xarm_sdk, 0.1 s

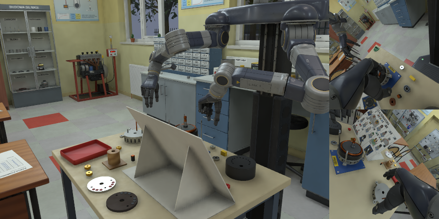R 384 -348 1012, 0 0 -100, 82 57 0, 93, tips 15 -7 124, 24 101 125, 6 101 126, -10 40 66, -22 39 59. L 333 18 997, 0 -1 -100, 31 95 -1, 28, tips 15 -17 124, 15 -76 125, 7 -44 74, -10 -40 66, -22 -39 60. Base. Camera 1115 777 1360, -56 -78 -28, -81 59 -3
right.set_servo_cartesian([383.7, -347.8, 1011.7, 179.9, -0.2, 124.8])
right.set_gripper_position(823)
right.move_thumb(15.2, -7.1, 124.3)
right.move_index(24.0, 101.1, 125.1)
right.move_middle(6.5, 100.6, 125.7)
right.move_ring(-10.2, 39.9, 65.9)
right.move_little(-21.5, 38.7, 59.3)
left.set_servo_cartesian([333.1, 17.8, 996.7, -179.6, 0.3, 161.8])
left.set_gripper_position(244)
left.move_thumb(14.9, -17.3, 124.0)
left.move_index(15.0, -75.9, 124.9)
left.move_middle(6.6, -43.9, 73.7)
left.move_ring(-9.6, -40.0, 65.6)
left.move_little(-21.5, -39.4, 59.7)
base.move(0.0, 0.0, 0.0)

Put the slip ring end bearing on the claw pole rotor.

right.set_servo_cartesian([383.7, -348.2, 1011.4, 179.9, -0.2, 124.8])
right.set_gripper_position(825)
right.move_thumb(15.3, -7.2, 124.3)
right.move_index(23.9, 100.6, 125.6)
right.move_middle(6.6, 100.8, 125.7)
right.move_ring(-10.3, 40.1, 65.4)
right.move_little(-21.3, 38.6, 59.2)
left.set_servo_cartesian([326.8, 35.2, 948.3, -179.7, -0.2, 157.3])
left.move_thumb(14.9, -17.2, 124.0)
left.move_index(15.0, -76.0, 124.9)
left.move_middle(6.6, -43.8, 74.1)
left.move_little(-21.4, -39.5, 59.5)
base.move(0.0, -0.1, 0.0)
